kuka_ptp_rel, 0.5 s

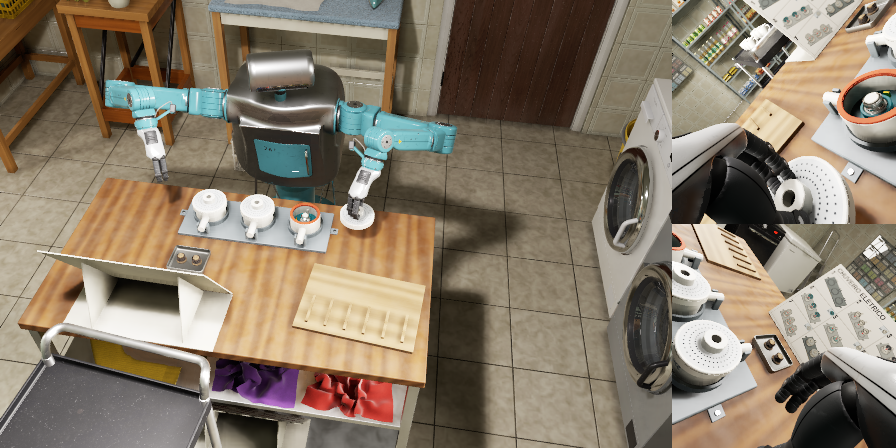R joints 146 75 -90 118 101 -80 21, 508 -299 152, 0 0 -100, 90 43 0, 46, tips 15 16 124, 21 77 125, 4 77 125. L joints 123 77 -73 125 88 -80 34, 517 300 98, 0 0 -100, -96 27 0, 28, tips 15 -26 124, 22 -69 125, 4 -69 124. Torso joints 85. Base. Camera 1863 406 1418, -69 -9 -72, -15 99 2

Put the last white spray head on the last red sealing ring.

R: PTP_REL {A1 -0.03, A2 -0.03, A3 -0.03, A4 0.07, A5 -0.05, A6 0.04, A7 0.08}
R: GRIP(45.8)
L: PTP_REL {A1 5.93, A2 -25.96, A3 -1.17, A4 -0.68, A5 -7.31, A6 -18.28, A7 38.83}
L: GRIP(12.9)
